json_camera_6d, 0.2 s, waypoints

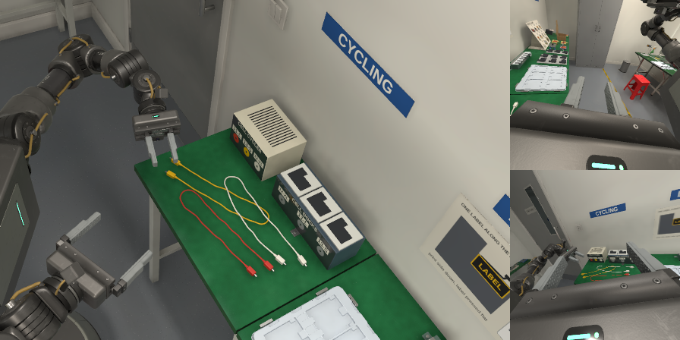R -241 122 1045, 54 -57 62, 81 55 -21, 110. L -216 -27 1400, 28 87 -41, -95 18 -27, 38. Base. Camera 1486, 14 -60 -79
{"right": {"position": [-0.241, 0.122, 1.045], "rotation": [0.217, -0.614, -0.759, 0.811, 0.546, -0.210], "gripper": 0.110}, "left": {"position": [-0.216, -0.027, 1.400], "rotation": [0.158, -0.464, -0.872, -0.948, 0.177, -0.266], "gripper": 0.038}, "base": [0.000, 0.000, 0.000]}

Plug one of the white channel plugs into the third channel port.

{"right": {"position": [-0.241, 0.122, 1.045], "rotation": [0.217, -0.614, -0.759, 0.812, 0.545, -0.209], "gripper": 0.110}, "left": {"position": [-0.171, -0.004, 1.425], "rotation": [0.197, -0.425, -0.883, -0.926, 0.214, -0.310], "gripper": 0.034}, "base": [0.000, 0.000, 0.000]}
